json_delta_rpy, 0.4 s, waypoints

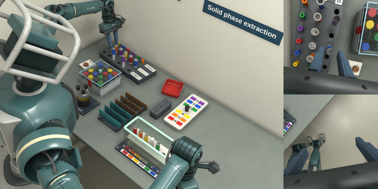R 381 -380 277, 0 0 -100, 0 -100 0, 110. L 454 602 133, 11 -24 -96, -91 -41 0, 30. Base. Camera 59 -855 1188, 27 68 -68, 95 -32 6

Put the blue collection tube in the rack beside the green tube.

{"right": {"position": {"x": 0.3, "y": -0.1, "z": 0.0}}, "left": {"position": {"x": 0.3, "y": 0.1, "z": -37.4}, "rotation": {"roll": 0.0, "pitch": 0.0, "yaw": 0.1}}, "base": {"forward": 0.1, "left": -0.1, "turn_left": 0.0}}
